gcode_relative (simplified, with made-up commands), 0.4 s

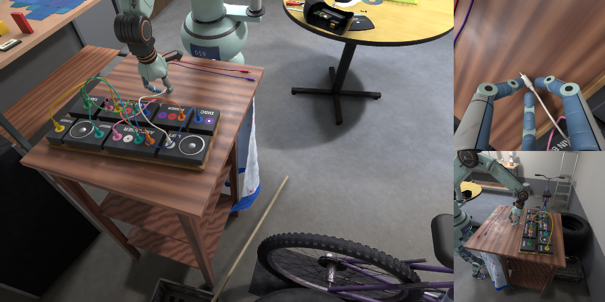R 479 11 906, -28 -2 -96, 96 7 -28, 21, tips 0 -18 146, 16 9 146, -16 9 147. Base. Camera 1146 456 1478, -60 -21 -77, -27 96 -5

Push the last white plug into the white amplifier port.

G91 G1 X-0.8 Y-0.2 Z-16.0 A0.0 B0.1 C-2.3 S21.5
